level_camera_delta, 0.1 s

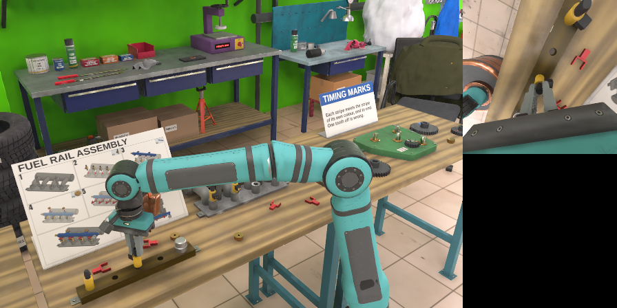R -275 733 896, 0 100 0, -96 0 30, 13. Base. Camera 816, -1 44 90, 100 2 0

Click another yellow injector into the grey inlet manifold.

R510463508500486500487 B500500500
